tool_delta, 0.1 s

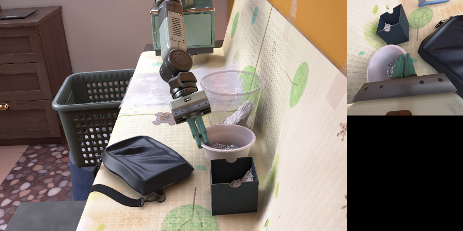R 41 470 780, 25 60 -76, -96 25 -12, 6. Camera 534, -3 45 89, 100 6 0

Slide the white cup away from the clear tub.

R500497502500500500499
